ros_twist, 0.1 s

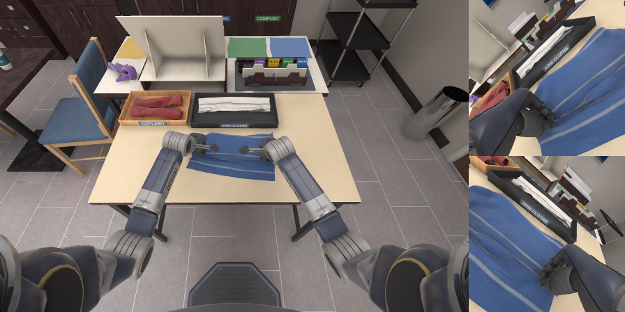R 549 -116 27, -2 0 -100, 100 -2 -2, 0, tips 13 38 125, 20 51 126, 3 51 125, -13 47 122, -27 49 110. L 570 134 26, -2 0 -100, -99 15 2, 0, tips 15 -41 125, 23 -52 126, 4 -51 125, -13 -47 122, -27 -49 109. Base. Head 0 56. Camera 106 0 706, 56 0 -83, 0 -100 0

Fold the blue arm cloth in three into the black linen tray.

right_twist: {linear: {x: 0.006, y: 0.000, z: 0.079}, angular: {x: 0.00, y: -0.06, z: 0.02}}
right_gripper: {position: 0.000}
right_thumb: {thumb_x: 0.000, thumb_y: 0.000, thumb_z: 0.000}
right_index: {index_x: 0.000, index_y: 0.000, index_z: 0.000}
right_middle: {middle_x: 0.000, middle_y: 0.000, middle_z: 0.000}
right_ring: {ring_x: 0.000, ring_y: 0.000, ring_z: 0.000}
right_little: {little_x: 0.000, little_y: 0.000, little_z: 0.000}
left_twist: {linear: {x: 0.002, y: 0.000, z: 0.078}, angular: {x: 0.00, y: -0.12, z: 0.02}}
left_gripper: {position: 0.000}
left_thumb: {thumb_x: 0.000, thumb_y: 0.000, thumb_z: 0.000}
left_index: {index_x: 0.000, index_y: 0.000, index_z: 0.000}
left_middle: {middle_x: 0.000, middle_y: 0.000, middle_z: 0.000}
left_ring: {ring_x: 0.000, ring_y: 0.000, ring_z: 0.000}
left_little: {little_x: 0.000, little_y: 0.000, little_z: 0.000}
cmd_vel: {linear: {x: 0.000, y: 0.000}, angular: {z: 0.00}}
head: {pan: 0.00, tilt: 0.00}
